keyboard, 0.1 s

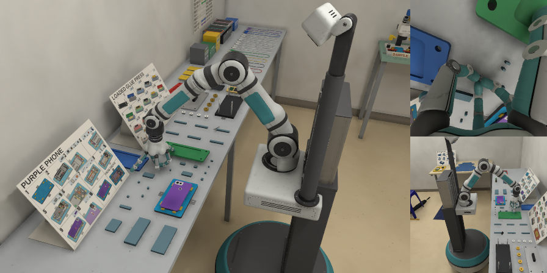R -204 1025 1247, 0 100 0, 65 0 -76, 8, tips 0 -11 132, 113 -37 129, 7 10 133, -7 10 133, -112 -37 130. Base. Camera 1033, 0 57 82, 100 -1 0

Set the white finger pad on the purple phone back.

> x8 thumb 0 2 1 middle -1 -1 0 ring 1 -2 0
